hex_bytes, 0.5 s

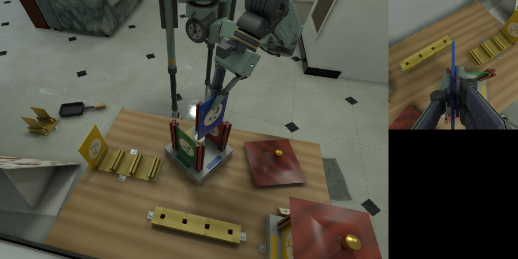R 58 380 381, -39 84 -37, -70 -1 72, 3. Base. Camera 724, 2 79 61, 100 -2 0

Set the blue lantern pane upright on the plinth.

75F7A78407F87ED812FFF800800800
